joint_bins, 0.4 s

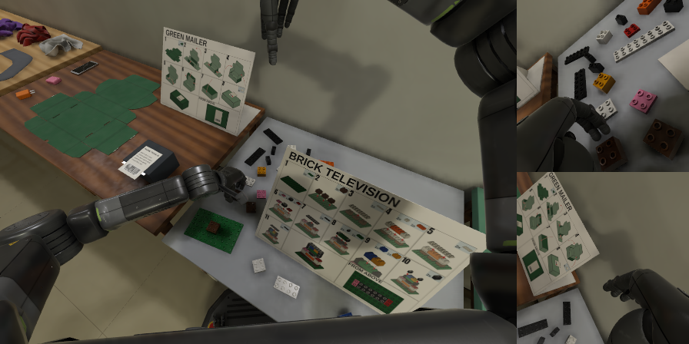R joints 110 22 -79 83 -108 91 -121, 559 -63 436, 0 0 -100, 100 0 0, 96, tips 15 -12 123, 21 106 124, 4 106 125, -13 107 122, -28 104 102. L joints 50 33 -76 106 28 -60 45, 444 46 28, 0 0 -100, -86 51 0, 45, tips 15 -17 124, 23 -76 125, 6 -76 125, -10 -41 66, -21 -39 59. Torso joints 294. Base. Camera 87 -5 635, 58 -4 -81, -7 -100 0

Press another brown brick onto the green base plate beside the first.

128 128 128 128 128 128 128 255 128 128 128 128 128 128 128 128 128 128 128 128 128 128 128 128 128 126 126 127 130 129 34 128 115 128 128 140 128 128 138 128 128 128 128 128 128 128 128 128 128 128
